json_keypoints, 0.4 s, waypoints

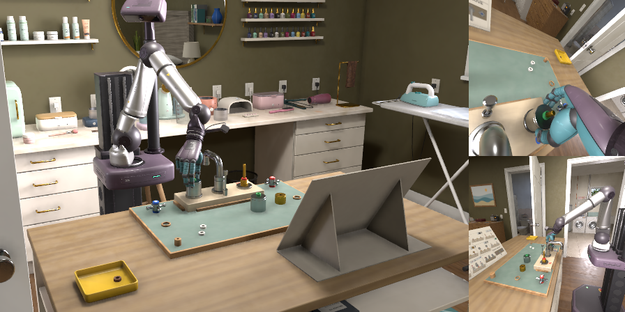R 490 107 106, 0 0 -100, 72 -69 0, 52, tips 15 14 124, 24 81 125, 7 81 125, -10 40 66, -21 40 59. Base. Camera 2002 -533 674, -85 45 -28, 47 89 1
{"arm": {"points": [490.2, 106.9, 226.1, 464.1, 132.1, 106.2, 516.2, 81.9, 106.1], "thumb": [14.9, 13.8, 124.0], "index": [23.8, 81.1, 125.2], "middle": [6.5, 81.1, 125.1], "ring": [-10.0, 40.3, 65.7], "little": [-21.3, 39.5, 59.2]}, "base": [0.0, 0.0, 0.000]}

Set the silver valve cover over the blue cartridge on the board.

{"arm": {"points": [489.8, 106.5, 217.2, 466.1, 129.9, 97.3, 513.7, 83.9, 97.2], "thumb": [15.3, 16.7, 124.0], "index": [23.8, 74.4, 125.3], "middle": [6.6, 75.9, 125.1], "ring": [-10.0, 40.3, 65.8], "little": [-21.7, 39.5, 58.5]}}
